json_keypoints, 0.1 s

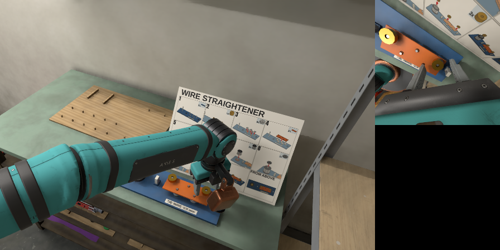R 439 -450 70, 0 0 -100, 41 -91 0, 59. Camera -41 -347 763, 74 -4 -67, 1 -100 7
{"arm": {"points": [438.6, -450.3, 190.2, 422.5, -414.3, 70.3, 455.0, -485.9, 70.2]}}

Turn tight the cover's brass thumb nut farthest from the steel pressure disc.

{"arm": {"points": [439.8, -446.8, 245.5, 417.6, -397.4, 125.6, 462.2, -495.7, 125.4]}}
